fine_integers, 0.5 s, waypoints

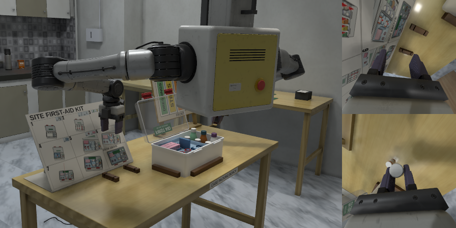R 475 -384 133, 34 1 -94, -49 -85 -19, 24. L 420 234 178, 0 0 -100, -87 -50 0, 57. Base. Camera -896 827 588, 81 -54 -23, -55 -83 3
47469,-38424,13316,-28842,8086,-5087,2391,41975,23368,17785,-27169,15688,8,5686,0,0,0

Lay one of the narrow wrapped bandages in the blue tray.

41961,-24469,16465,-25704,12171,2188,0,41990,23372,17799,-27168,15687,6,5686,7,-1,-2
